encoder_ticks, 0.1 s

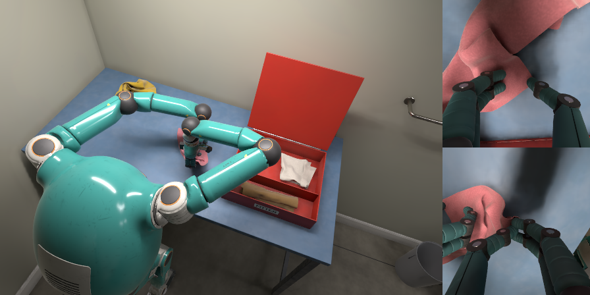R joints 117 72 -88 134 -80 77 69, 355 -157 59, -4 -1 -100, -96 -27 4, 0, tips 0 -5 144, 12 1 146, -12 -1 144. L joints 117 11 -82 62 -82 85 64, 473 -152 19, -4 0 -100, 98 -20 -4, 32, tips 0 25 146, 12 -24 146, -12 -24 147. Torso joints 416. Base. Camera -246 -440 1053, 59 16 -79, 35 -94 7
3376,2872,1051,3569,1142,2930,2833,0,0,-5,144,12,1,146,-12,-1,144,3381,2169,1116,2756,1111,3010,2774,32,0,25,146,12,-24,146,-12,-24,147,416,0,0,2048

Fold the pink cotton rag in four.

3376,2872,1051,3569,1143,2930,2831,0,0,6,138,12,-9,141,-12,-8,140,3376,2166,1113,2753,1108,3005,2773,33,0,26,146,12,-24,146,-12,-25,147,416,0,0,2048
